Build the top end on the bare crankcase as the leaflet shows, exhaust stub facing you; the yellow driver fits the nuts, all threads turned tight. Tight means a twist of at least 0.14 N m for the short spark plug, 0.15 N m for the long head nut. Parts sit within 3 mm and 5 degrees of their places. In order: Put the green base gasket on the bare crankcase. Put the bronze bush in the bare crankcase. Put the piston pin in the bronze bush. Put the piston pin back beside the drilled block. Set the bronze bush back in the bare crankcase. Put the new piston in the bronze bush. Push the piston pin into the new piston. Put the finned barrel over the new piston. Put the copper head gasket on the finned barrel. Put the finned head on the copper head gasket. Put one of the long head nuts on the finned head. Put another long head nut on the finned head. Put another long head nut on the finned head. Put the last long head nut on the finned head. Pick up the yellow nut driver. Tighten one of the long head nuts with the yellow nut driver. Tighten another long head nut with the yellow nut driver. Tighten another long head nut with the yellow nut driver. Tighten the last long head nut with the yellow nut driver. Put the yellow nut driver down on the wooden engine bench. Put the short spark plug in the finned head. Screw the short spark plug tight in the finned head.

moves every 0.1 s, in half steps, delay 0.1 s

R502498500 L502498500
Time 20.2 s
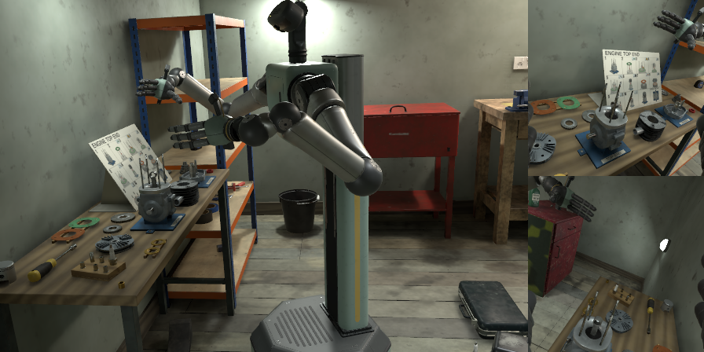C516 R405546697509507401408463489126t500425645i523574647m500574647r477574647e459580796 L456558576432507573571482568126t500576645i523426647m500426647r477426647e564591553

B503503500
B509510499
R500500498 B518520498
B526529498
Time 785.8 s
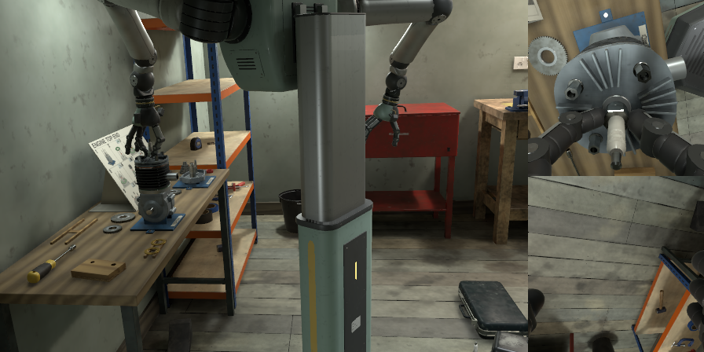C516 R610600706478597513404481482117t500432645i523567647m500567647r477567647e635484636 L405586644500600500589500454015t500518644i523423645m500485646r477422644e405461587

hold
hold
hold
L499498496500496500500t500490496m500516494r500501501
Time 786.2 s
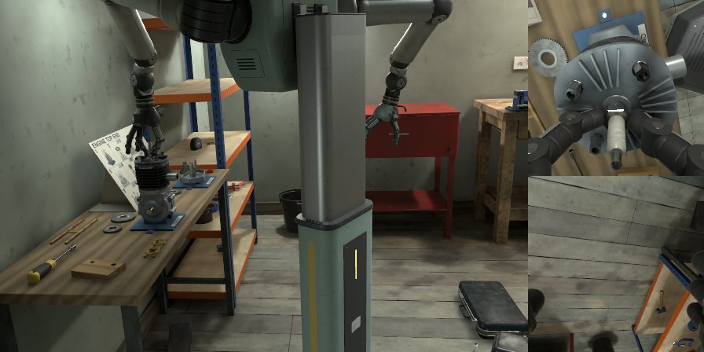C516 R609600706478597513404481482117t500432645i523567647m500567647r477567647e635484636 L405586644500600500588500453015t500518644i523423645m500485646r477422644e405461587

L499498496500490500500t500497499m500505499r500500501
L499498496500484500500t500501500m500499500r500500499
L499498496500476500500r500500499
L501498496500460500500t500501500
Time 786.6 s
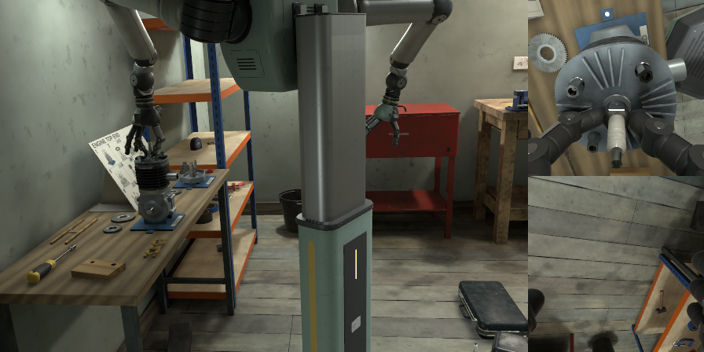C516 R610600706478597513404481482117t500432645i523567647m500567647r477567647e635484636 L405586643500600500593500464019t500519644i523423645m500483646r477422644e404462586

L500498498500442500500m500499500r500499500
L500498498500416500500t500503500i500498499m500496500r500498500e475538482
L501498496500394500500t500505500m500495500e463562471
L499498496500384500500
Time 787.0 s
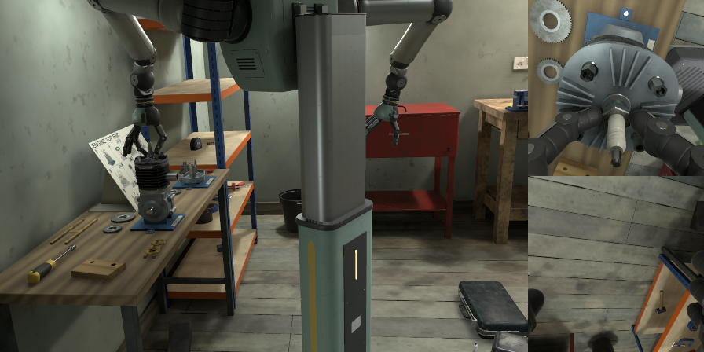C516 R610600706478597513404480482117t500432645i523567647m500567647r477567647e635484637 L405586643500600500597500523025t500522644i523422645m500480646r477420644e399470582

L499498496500382500500i500494497r500495497
L500498498500384500500t500501500i500487492r500487492
L502498498502384500500i500486492m500499500r500486492
L502498498502384500500i500487491r500488492
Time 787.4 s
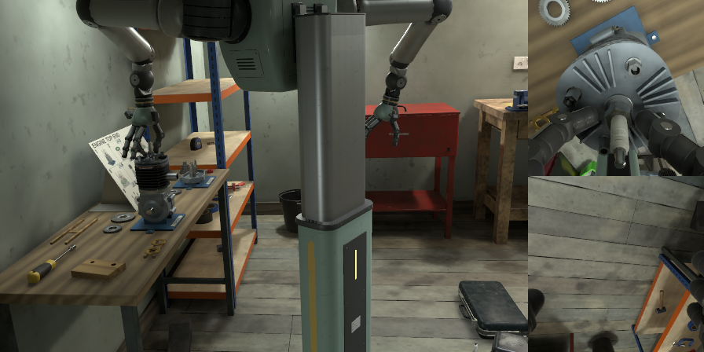C516 R610600706478597513404481482117t500432645i523567647m500567647r477567647e635484637 L405586644500600500544500590029t500525644i523411639m500478646r477410638e396478579

L501498496500384498500i500490493r500491493e495522495
L499498496500384498500i500491493m500499500r500492494
L501498496500384500500
L501500496500384500500t500501500i500496497r500496497
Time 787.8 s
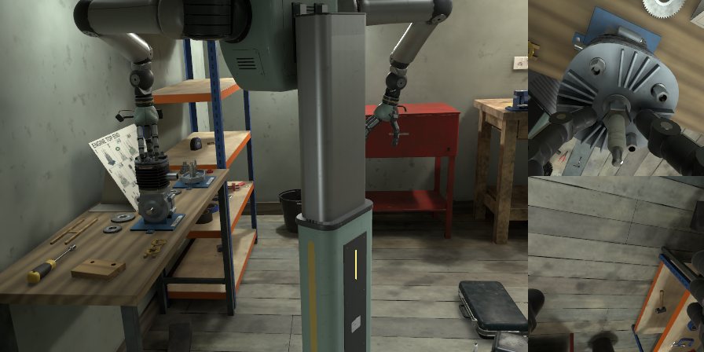C516 R609600706478597513404481482117t500432645i523567647m500567647r477567647e635484637 L405586643500600500459500591030t500525644i523399631m500477646r477398630e394484577

L500498498500384500500r500499499e500508502
L500498498500384500500e501500504
L502498498500384500500e501502504
Re500504502 L501498496500384500500e502496502
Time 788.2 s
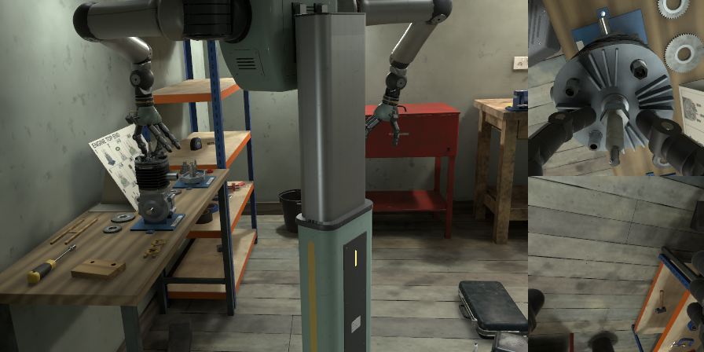C516 R610600706478597513404481482117t500432645i523567647m500567647r477567647e635484637 L405586644500600500404500526031t500525645i523397629m500476646r477398629e394486577

Re500502500 L500496498502384500500e502498502
L501498496500384500500e499498504
Re500502502 L499500496500382498500e502498502
L500498498500384500500e499500504
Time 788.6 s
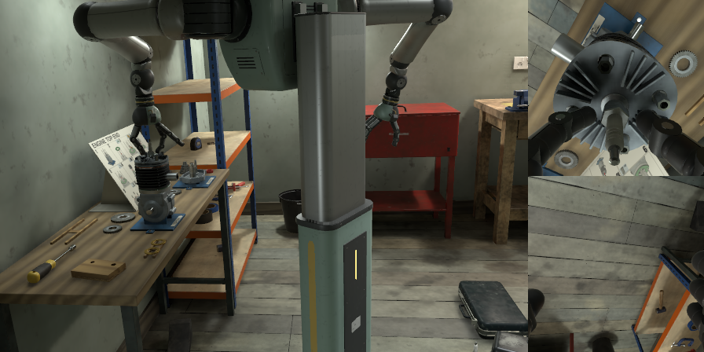C516 R609600706478597513404480482117t500432645i523567647m500567647r477567647e635485636 L405586644500600500418500442031t500525645i523397629m500476646r477398629e394485577

Re499498504 L500498498500384500500e501500504
Re501496506 L500498498500384500500e502500502
L498496498502384500500e500498500
L501498496502384500500e498500500
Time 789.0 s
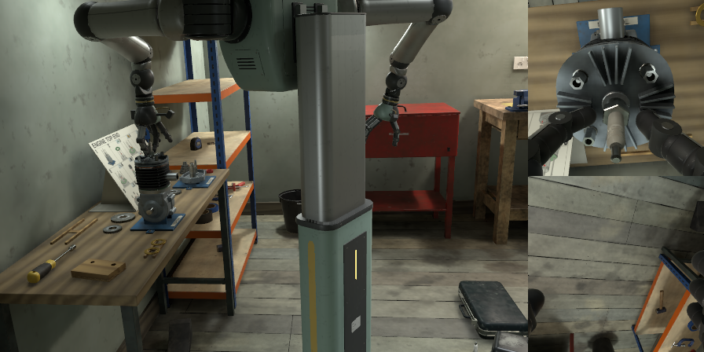C516 R610600706478597513404481482117t500432645i523567647m500567647r477567647e635484637 L405585644500600500492500400031t500525645i523397629m500476646r477398629e394485577

Re501500504 L501498496500384500500e502498502
Re500500502 L501498496500382498500e502502502
L500498498502392498500
L500498498500434500500
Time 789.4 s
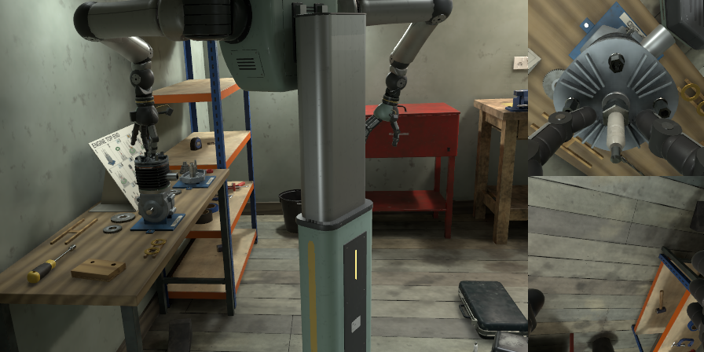C516 R609600706478597513404481482117t500432645i523567647m500567647r477567647e635484637 L405585644500600500571500429031t500525645i523397629m500476646r477398629e394486576

L501498496500476500500
hold
hold
L500502498500506500500t500499500m500501500
